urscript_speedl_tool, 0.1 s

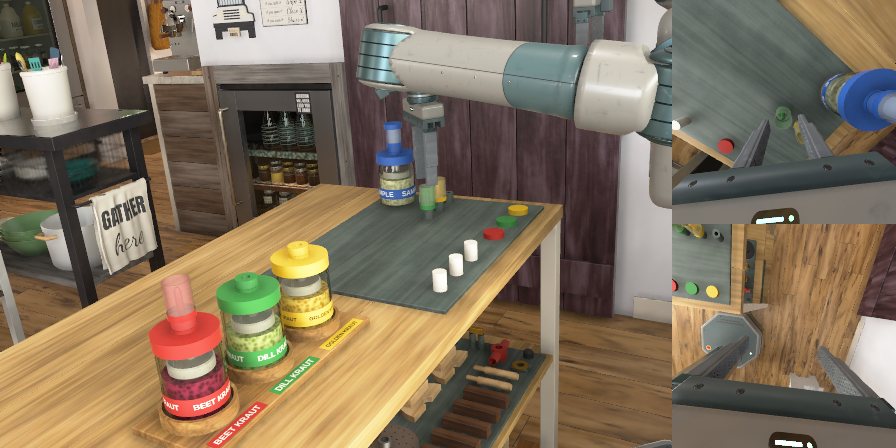R 564 255 1621, 0 100 0, 53 0 85, 128. L 156 429 1450, 0 100 0, -23 0 97, 53. Base. Camera 532, -3 34 94, 100 10 0

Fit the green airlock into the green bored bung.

speedl(in_tool([0.000, 0.000, 0.000, 0.00, 0.00, 0.00]), a=5) # right
rq_move(0) # right
speedl(in_tool([0.008, -0.015, 0.002, 0.00, 0.00, 0.00]), a=5) # left
rq_move(150) # left
set_base([0.000, 0.000, 0.00])
